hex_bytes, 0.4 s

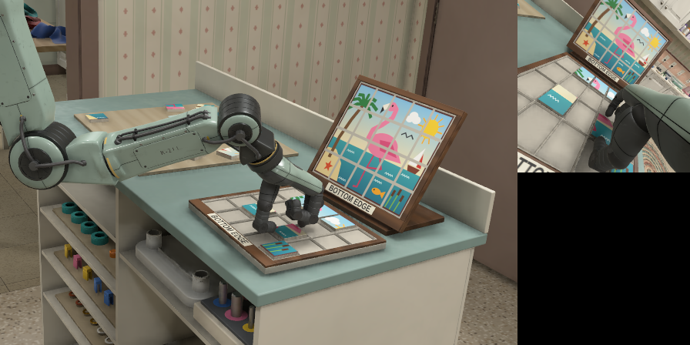R 92 588 1283, 1 100 0, 88 0 48, 30, tips 22 23 129, 23 90 131, 8 52 83, -14 50 73. Base. Camera 611, 2 35 94, 100 -7 0

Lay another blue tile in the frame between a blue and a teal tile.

8FC82A6CB800800800BE68008008007F37FB80080080C8298007F482F800800800
